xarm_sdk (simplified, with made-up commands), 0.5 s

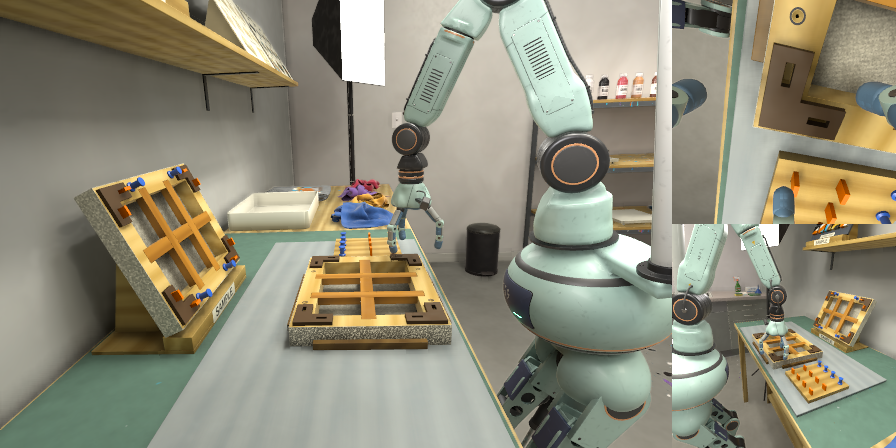R 288 -107 93, 0 0 -100, 95 -30 0, 109, tips 0 -65 146, 53 31 147, -54 31 147. Base. Camera 418 848 398, 5 -97 -26, -100 -5 -4
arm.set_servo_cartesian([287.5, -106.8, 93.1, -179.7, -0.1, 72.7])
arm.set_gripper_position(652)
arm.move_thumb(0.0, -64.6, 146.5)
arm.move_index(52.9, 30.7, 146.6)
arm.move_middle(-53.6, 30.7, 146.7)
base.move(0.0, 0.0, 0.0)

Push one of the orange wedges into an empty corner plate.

arm.set_servo_cartesian([292.9, -120.2, 98.4, -179.8, -0.1, 61.9])
arm.set_gripper_position(428)
arm.move_thumb(0.0, -49.8, 146.5)
arm.move_index(33.8, 19.3, 146.6)
arm.move_middle(-34.4, 19.4, 146.7)
base.move(-0.1, -0.1, 0.0)
